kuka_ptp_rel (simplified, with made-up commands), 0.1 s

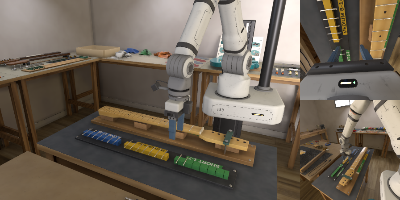R joints 21 29 116 -1 34 -103, 499 -169 89, 1 -1 -100, -99 14 -1, 62. Torso joints 543. Base. Camera 1168 -18 456, -88 -32 -35, -35 94 0

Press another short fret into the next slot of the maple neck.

PTP_REL {A1 -1.91, A2 1.94, A3 -1.91, A4 -0.02, A5 -0.05, A6 1.93}
